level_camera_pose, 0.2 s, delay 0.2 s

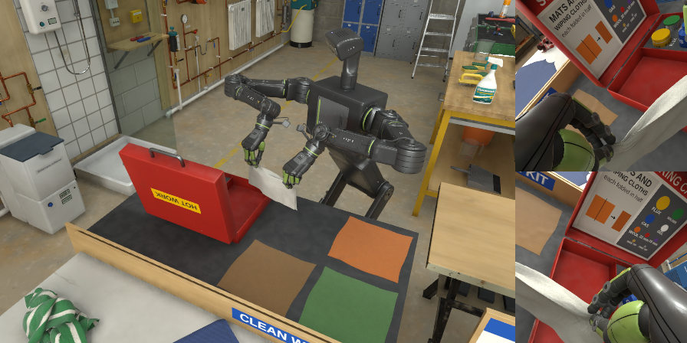R -1 796 1243, 4 100 -4, -71 0 -71, 0, tips 16 43 122, 24 54 125, 6 53 123, -10 43 56, -22 41 51. L 127 795 1102, -6 99 8, 83 1 56, 0, tips 15 -39 124, 25 -51 125, 5 -52 124, -10 -43 56, -22 -42 51. Base. Camera 996, 0 56 83, 100 -1 0
R500699561504600496429500429000t500500500i500500500m500500500r500500500l500500500 L532699526494599508583501556000t500500500i500500500m500500500r500500500l500500500 B500500500

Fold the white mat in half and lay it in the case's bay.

Rt501515494i497489495m500495498l501499501 L532699525494599508583501556000t502480492i496512495m500509495r499500500 B507519373
